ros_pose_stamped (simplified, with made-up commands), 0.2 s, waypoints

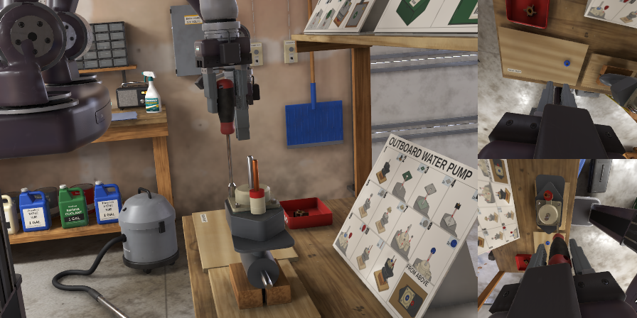R 378 -63 391, 0 -1 -100, -97 -25 0, 48. L 437 186 284, 1 0 -100, 0 -100 0, 19. Base. Camera 267 -1110 533, 12 97 -23, 99 -14 -7
right_pose: {position: {x: 0.3784, y: -0.0635, z: 0.3908}, orientation: {x: 0.790, y: -0.613, z: 0.001, w: 0.004}}
right_gripper: {position: 0.0476}
left_pose: {position: {x: 0.4370, y: 0.1856, z: 0.2843}, orientation: {x: 1.000, y: 0.002, z: 0.006, w: 0.001}}
left_gripper: {position: 0.0190}
base: {forward: 0.0000, left: 0.0000, turn_left: 0.000}

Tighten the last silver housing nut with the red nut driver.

right_pose: {position: {x: 0.3780, y: -0.0641, z: 0.3900}, orientation: {x: 0.922, y: -0.387, z: -0.002, w: 0.002}}
left_pose: {position: {x: 0.4371, y: 0.1856, z: 0.2843}, orientation: {x: 1.000, y: 0.002, z: 0.006, w: 0.000}}
base: {forward: 0.0002, left: -0.0001, turn_left: 0.000}
